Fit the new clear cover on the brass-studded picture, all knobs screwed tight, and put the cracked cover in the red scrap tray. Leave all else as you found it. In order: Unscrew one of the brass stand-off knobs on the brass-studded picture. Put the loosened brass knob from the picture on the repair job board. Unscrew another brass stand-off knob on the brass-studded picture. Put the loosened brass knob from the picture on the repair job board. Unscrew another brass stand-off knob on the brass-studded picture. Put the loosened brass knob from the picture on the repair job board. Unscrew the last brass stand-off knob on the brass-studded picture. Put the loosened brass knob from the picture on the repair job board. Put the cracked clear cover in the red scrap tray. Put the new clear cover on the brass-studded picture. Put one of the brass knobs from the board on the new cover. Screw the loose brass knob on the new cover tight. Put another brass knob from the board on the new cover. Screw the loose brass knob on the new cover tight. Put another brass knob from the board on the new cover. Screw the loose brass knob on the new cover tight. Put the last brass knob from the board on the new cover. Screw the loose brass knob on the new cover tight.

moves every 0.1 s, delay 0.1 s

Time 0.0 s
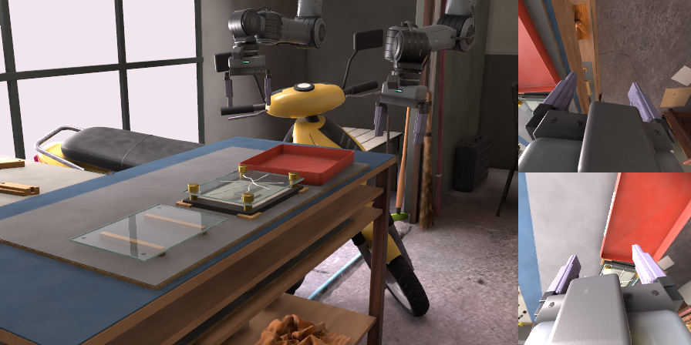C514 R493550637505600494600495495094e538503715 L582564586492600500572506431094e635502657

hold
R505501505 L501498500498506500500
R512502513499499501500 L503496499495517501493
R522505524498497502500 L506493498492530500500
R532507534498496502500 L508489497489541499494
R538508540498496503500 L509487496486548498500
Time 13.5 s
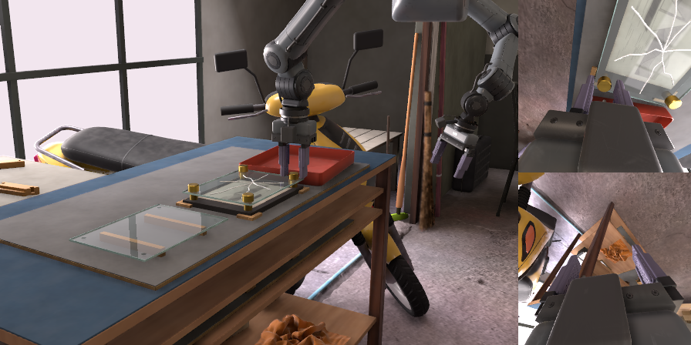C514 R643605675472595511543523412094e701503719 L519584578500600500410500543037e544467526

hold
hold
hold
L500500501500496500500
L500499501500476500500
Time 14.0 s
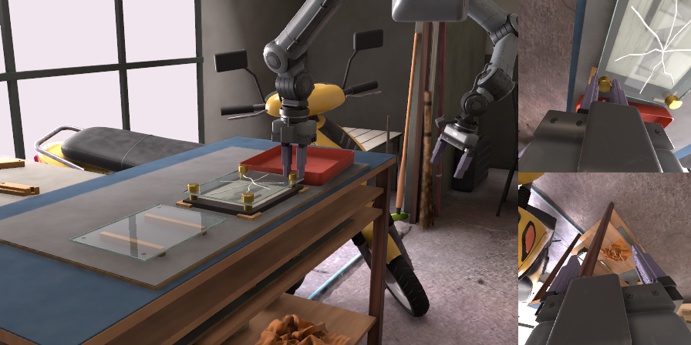C514 R643605675472595511543523412094e701503719 L519584578500600500409500542024e544467526

L500499501500455500500
L500499500500446500500
L500499500500444500500
L500499500500444500500
L500499500500444500500
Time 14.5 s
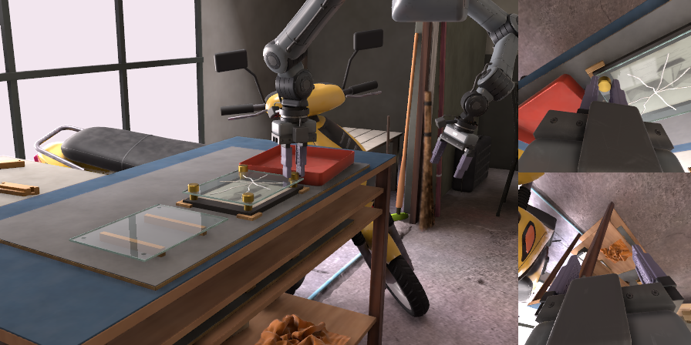C514 R643605675472595511543523412094e701503719 L519584578500600500410500456024e544467525

L500499500500444500500
L500499500500444500500
L500499500500444500500
L500499501500444500500
L500499501500444500500
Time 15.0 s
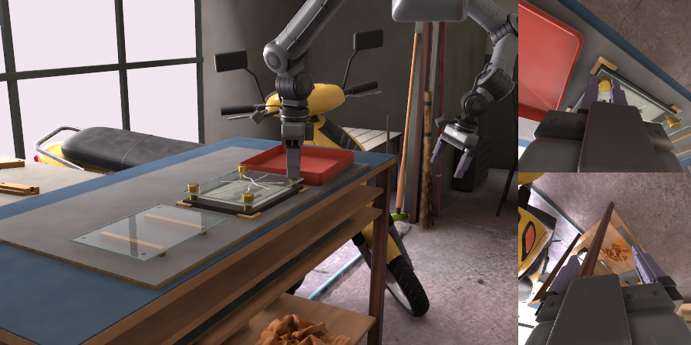C514 R643605675472595511543523412094e701503719 L519584578500600500496500400024e544467525

L500499501500445500500
L500499501500444500500e497497501
L500499500500444500500
L500499500500444500500
L500499500500444500500
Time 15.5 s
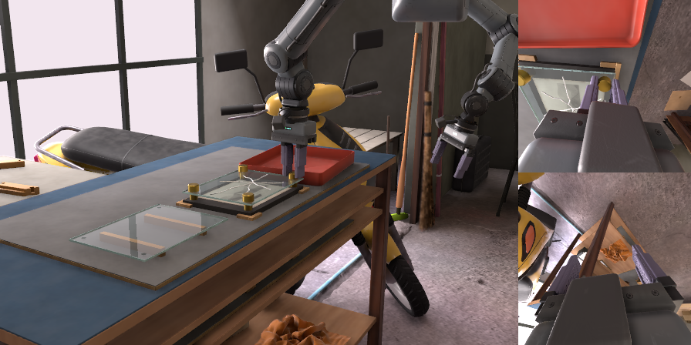C514 R643605675472595511543523412094e701503719 L519584578500600500586500448024e544467525

L500499500500444500500
L500499500500444500500
L500499500500444500500
L500499500500445500500
L500499500500445500500
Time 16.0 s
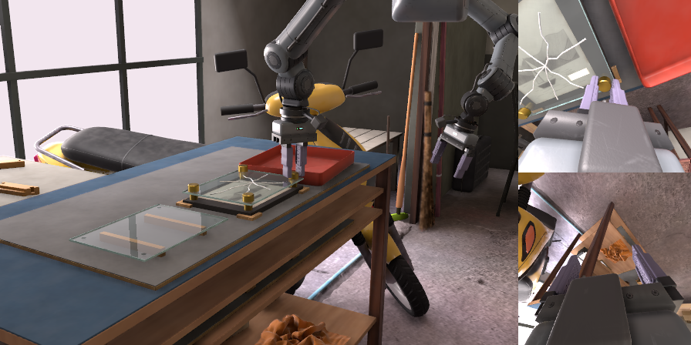C514 R643605675472595511543523412094e701503719 L519584578500600500586500550024e544467525

L500499500500444500500
L500499500500444500500
L500499500500444500500
L500499500500444500500
L500499500500448500510
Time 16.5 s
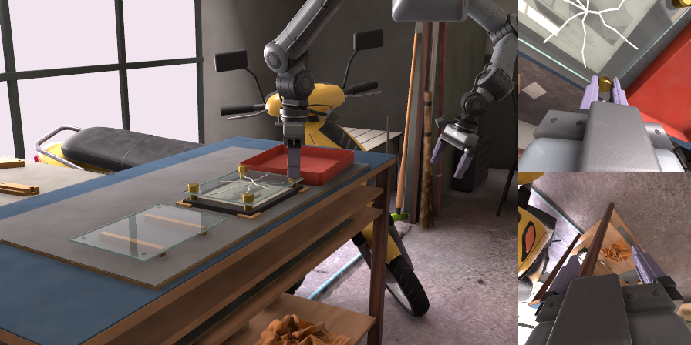C514 R643605675472595511543523412094e701503719 L519584578500600500497500600024e544467525

L500499500500468500508
L500499500500489500500
hold
L500500500500504500500
L500500500500524500500
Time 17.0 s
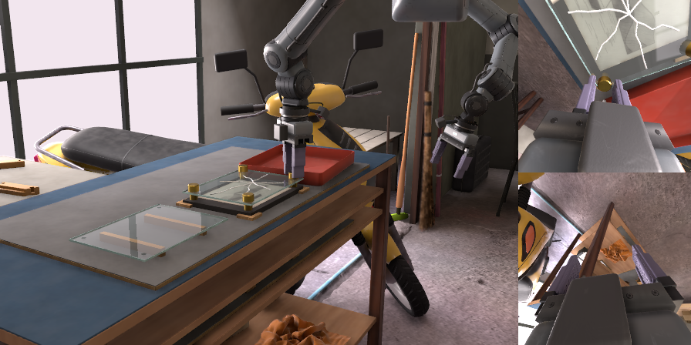C514 R643605675472595511543523412094e701503719 L519583578500600500460500592032e544467525

L500500500500545500500
L500500500500554500500
L500500500500556500500
L500500500500557500500
L500500500500557500500
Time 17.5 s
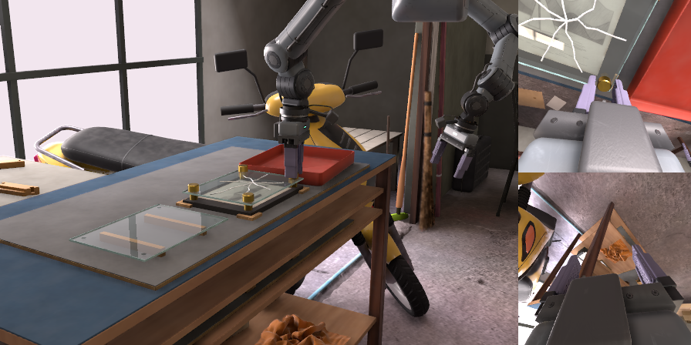C514 R643605675472595511543523412094e701503719 L519583578500600500546500589032e544467525

L500500500500557500500
L500500500500556500500
L500500500500556500500
L500500500500556500500
L500500500500556500500
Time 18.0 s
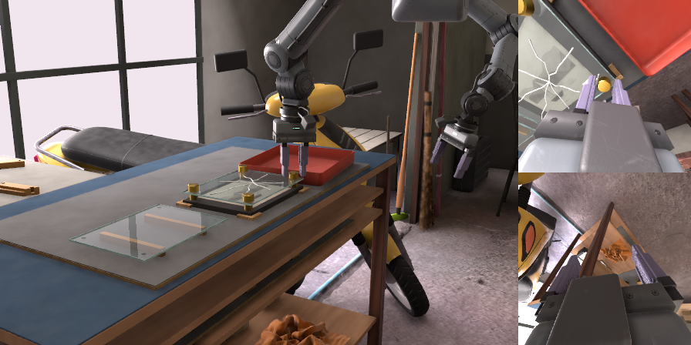C514 R643605675472595511543523412094e701503719 L519583578500600500600500501032e544467525

L500500500500556500500
L500500500500557500500
L500500500500557500500
L500500500500556500500
L500500500500556500500
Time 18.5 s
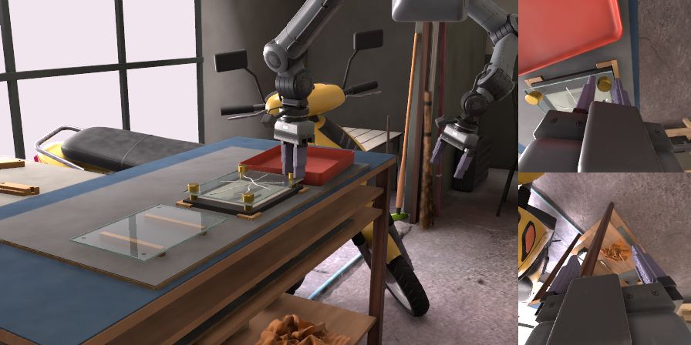C514 R643605675472595511543523412094e701503719 L519583578500600500548500412032e544467525

L500500500500556500500
L500500500500556500500
L500500500500557500500
L500500500500557500500
L500500500500556500500e498496499
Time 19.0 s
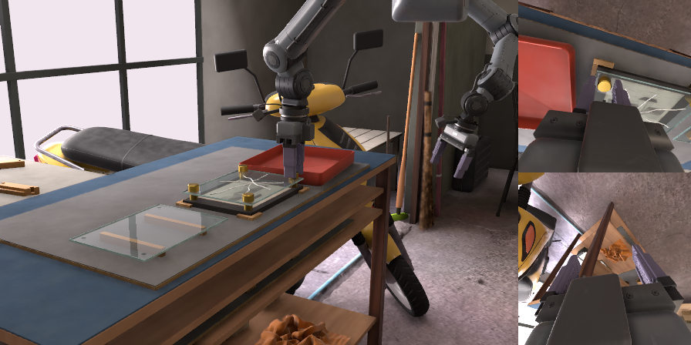C514 R643605675472595511543523412094e701503719 L519583578500600500445500417032e544468525

L500500500501556500500
L499500500501556500500
L501500499500556500500
L500500500500556500500
L500500500500553500468
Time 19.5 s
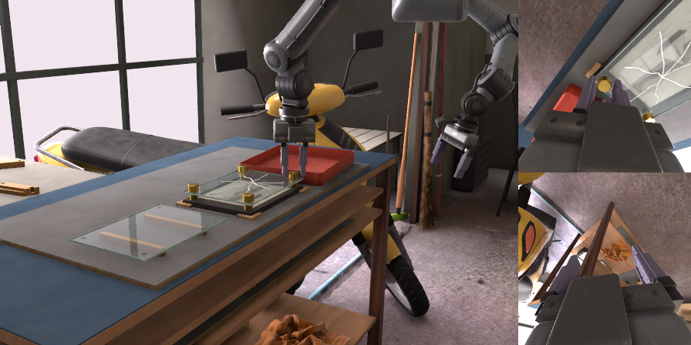C514 R643605675472595511543523412094e701503719 L519583578500600500400500509032e544467525

L500500500500533500500
L500500500500511500500
hold
hold
hold
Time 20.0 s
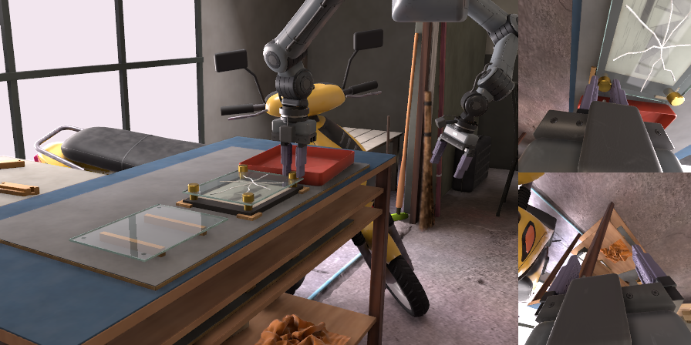C514 R643605675472595511543523412094e701503719 L519583578500600500412500547024e544467526

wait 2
L500500500500476500500
L500500500500452500500
L500500500500444500500
L500500500500444500500
L500500500500444500500
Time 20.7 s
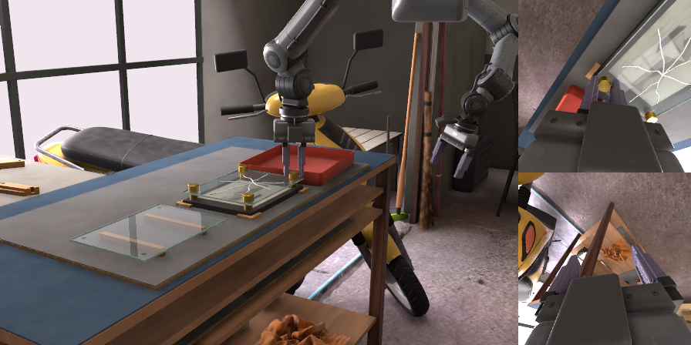C514 R643605675472595511543523412094e701503719 L519583578500600500400500491024e544467525

L500500500500444500500
L500500500500444500500
L500500500500443500500
L500500500500443500500
L500500500500444500500
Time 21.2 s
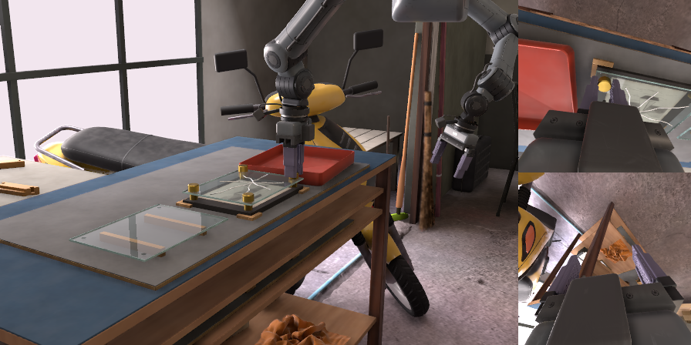C514 R643605675472595511543523412094e701503719 L519583578500600500461500408024e544467525

L500500500500444500500
L500500500500444500500
L500500500500444500500
L500500500500443500500
L500500500500443500500
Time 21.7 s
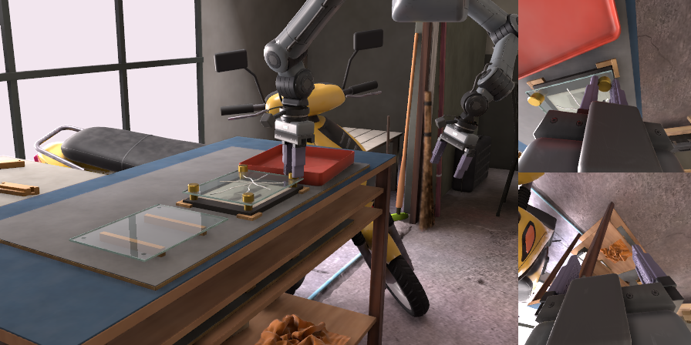C514 R643605675472595511543523412094e701503719 L519583578500600500562500422024e544467525

L500500500500444500500
L500500500500444500500
L500500500500444500500
L500500500500443500500
L500500500500443500500
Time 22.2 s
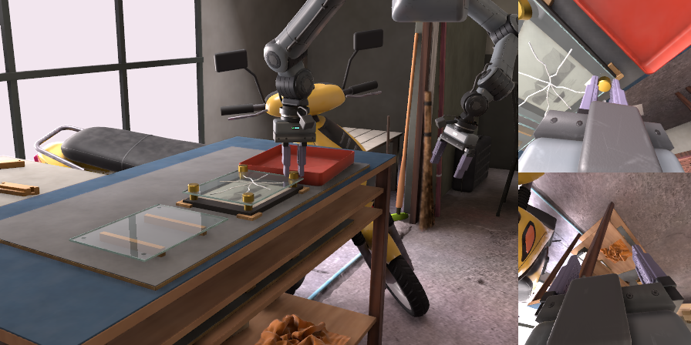C514 R643605675472595511543523412094e701503719 L519583578500600500598500518024e544468525

L500500500500444500500e497497501
L500500500500444500500
L500500500500443500500
L500500500500443500500
L500500500500444500500
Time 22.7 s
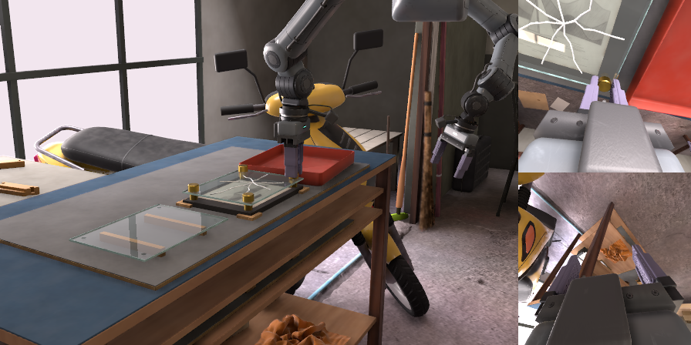C514 R643605675472595511543523412094e701503719 L519583578500600500530500595024e544467525

L500500500500448500500
L500500500500468500500
L500500500500489500500
hold
hold
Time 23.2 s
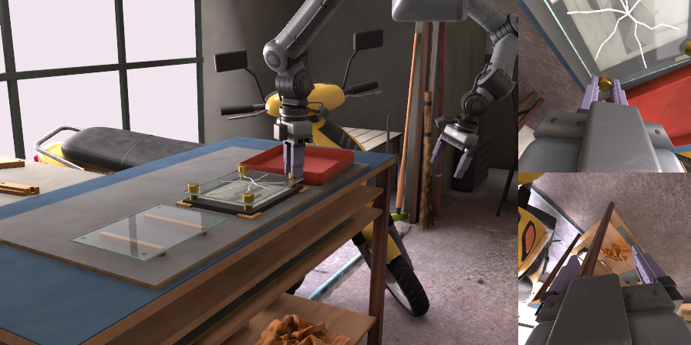C514 R643605675472595511543523412094e701503719 L519583578500600500460500591024e544467525

L500500500500500500510
L500500500500500500508
hold
hold
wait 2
L500500500500504500500
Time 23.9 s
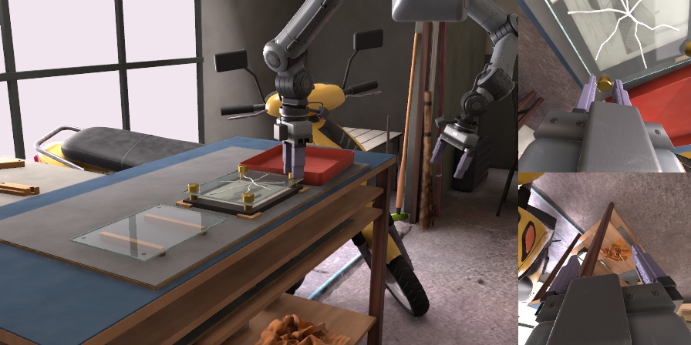C514 R643605675472595511543523412094e701503719 L519583578500600500459500591032e544467525

L500500500500524500500
L500500500500545500500
L500500500500554500500
L500500500500556500500
L500500500500557500500
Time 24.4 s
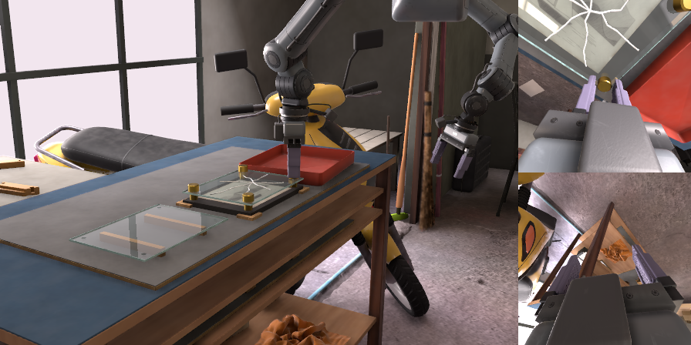C514 R643605675472595511543523412094e701503719 L519583578500600500515500599032e544467525

L500500500500557500500
L500500500500556500500
L500500500500556500500
L500500500500556500500
L500500500500556500500
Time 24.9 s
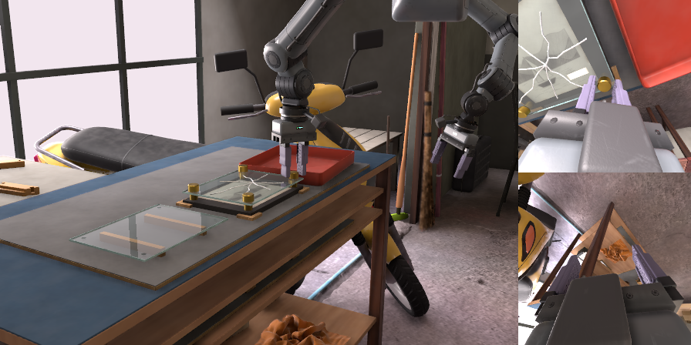C514 R643605675472595511543523412094e701503719 L519583578500600500595500533032e544467525

L500500500500557500500
L500500500500557500500
L500500500500556500500
L500500500500556500500
L500500500500556500500
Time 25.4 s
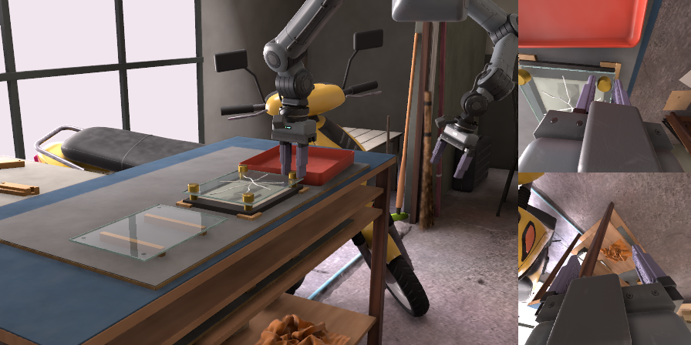C514 R643605675472595511543523412094e701503719 L519583578500600500565500424032e544467525

L500500500500556500500
L500500500500557500500
L500500500500557500500
L500500500500556500500
L500500500500556500500
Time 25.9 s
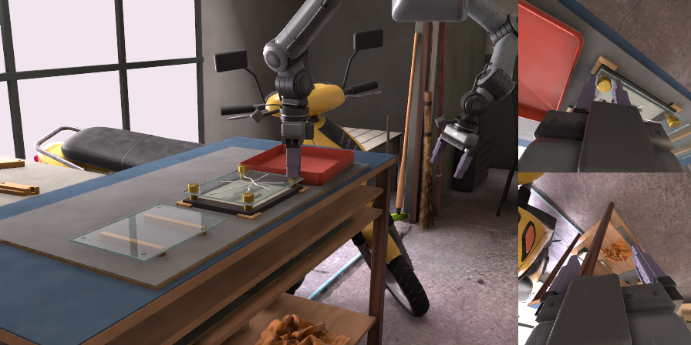C514 R643605675472595511543523412094e701503719 L519583578500600500474500403032e544467525

L500500500500556500500
L500500500500556500500
L500500500500557500500
L500500500500557500500
L500500500500556500500
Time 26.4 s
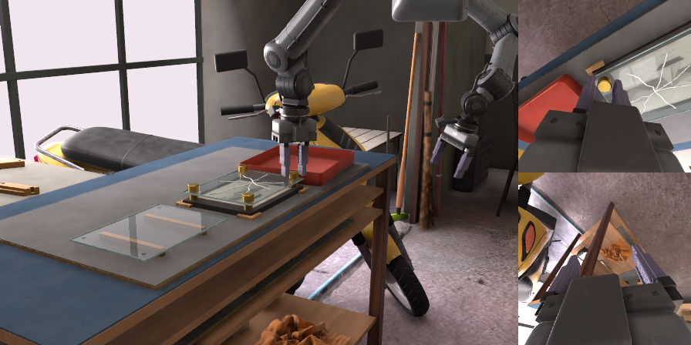C514 R643605675472595511543523412094e701503719 L519583578500600500403500477032e544467525

L500500500500552500468
L500500500500533499500
hold
hold
hold
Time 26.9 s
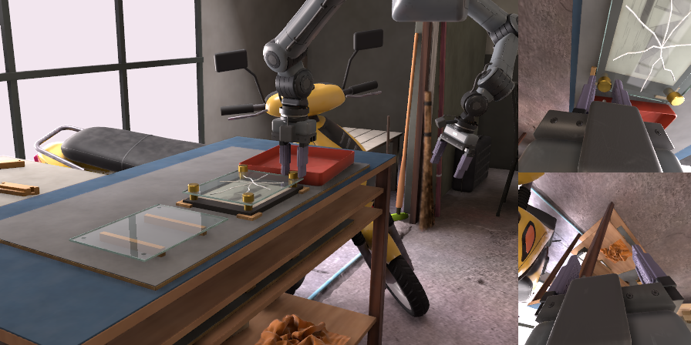C514 R643605675472595511543523412094e701503719 L519583578500600500412500547032e544467525

hold
L500500500500496500500
L500500500500476500500
L500500500500455501500
L500500500500446501500
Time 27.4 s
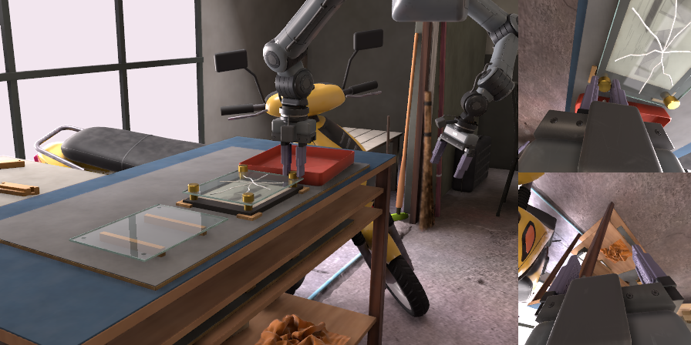C514 R643605675472595511543523412094e701503719 L519583578500600500405500533024e544467525

L500500500500444500500e498497500
L500500500500443500500
L500500500500443500500
L500500500500444500500
L500500500500444500500
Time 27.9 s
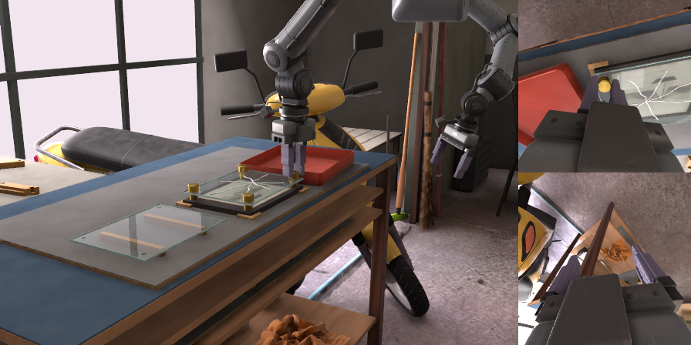C514 R643605675472595511543523412094e701503719 L519583578500600500426500433024e544467525

L500500500499444500500
L500500500499444500500
L500500500500443500500
L500500500499443500500
L500500500499444500500
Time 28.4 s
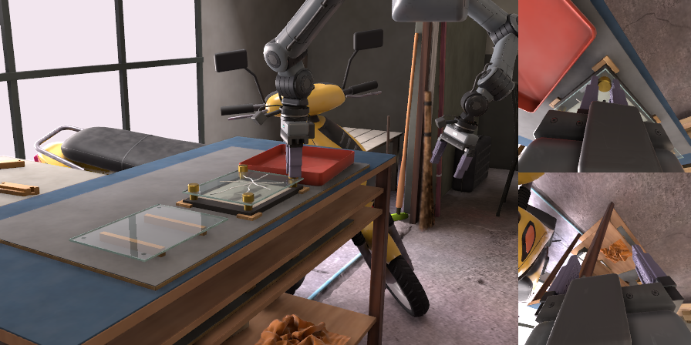C514 R643605675472595511543523412094e701503719 L519583578500600501524500403024e544467525

L500500500500444500500
L500500500500444500500
L500500500500443500500
L500500500500443500500
L500500500500444500500
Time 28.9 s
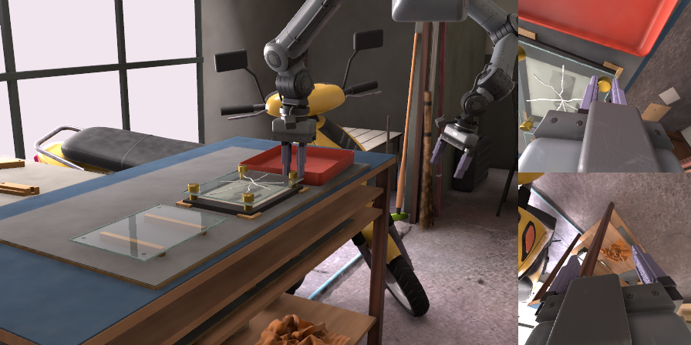C514 R643605675472595511543523412094e701503719 L519583578500600500597500475024e544467525

L500500500500444500500
L500500500500443500500
L500500500500444500500
L500500500500444500500
L500500500500444500500
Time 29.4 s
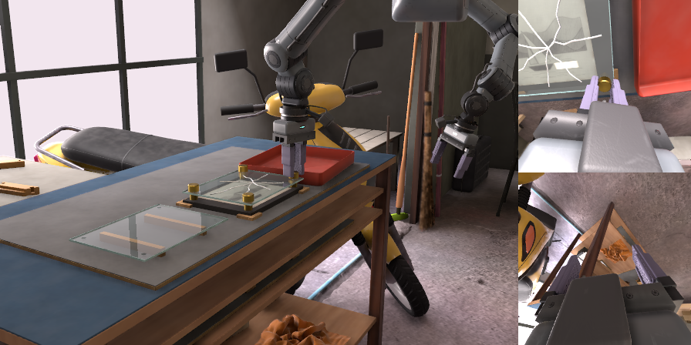C514 R643605675472595511543523412094e701503719 L519583578500600500567500574024e544467525

L500500500500443500500
L500500500500443500500
L500499500500448500500
L500497500500468500500
L500495500500489500500
